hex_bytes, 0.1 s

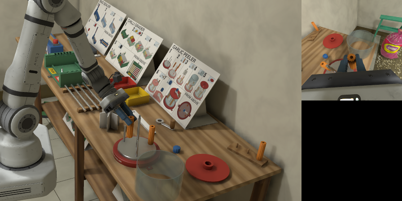R -6 733 1216, 70 58 -42, -50 -2 -86, 22. Camera 933, 4 47 88, 100 -9 0

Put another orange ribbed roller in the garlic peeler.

80D7B48297DB8087CEFC9
